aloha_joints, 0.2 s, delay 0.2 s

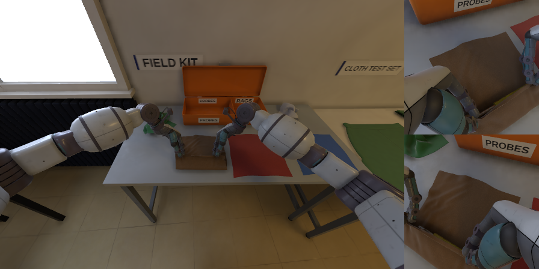R joints 69 37 -53 94 79 -85 49, 646 -73 866, -66 37 -65, 74 21 -64, 0, tips 19 52 153, 31 61 154, 5 64 156. L joints 82 46 -73 95 91 -72 46, 639 109 867, -67 -37 -64, -73 22 64, 0, tips 21 -52 152, 30 -68 155, 6 -64 153. Torso joints 483. Base. Head 0 45. Camera 196 0 1449, 71 0 -71, 0 -100 0
[1.440, 0.799, -1.278, 1.651, 1.597, -1.265, 0.809, 0.00, 0.021, -0.052, 0.152, 0.030, -0.068, 0.155, 0.006, -0.064, 0.153, 1.208, 0.649, -0.924, 1.642, 1.372, -1.477, 0.847, 0.00, 0.019, 0.052, 0.153, 0.031, 0.061, 0.154, 0.005, 0.064, 0.156, 0.483, 0.000, 0.000, 0.000, 0.001, 0.786]

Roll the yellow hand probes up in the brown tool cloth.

[1.442, 0.785, -1.280, 1.622, 1.609, -1.283, 0.801, 0.00, 0.023, -0.065, 0.147, 0.029, -0.056, 0.150, 0.006, -0.063, 0.152, 1.216, 0.636, -0.926, 1.608, 1.387, -1.495, 0.837, 0.00, 0.023, 0.072, 0.146, 0.029, 0.049, 0.149, 0.007, 0.056, 0.152, 0.483, 0.000, 0.000, 0.000, 0.001, 0.786]
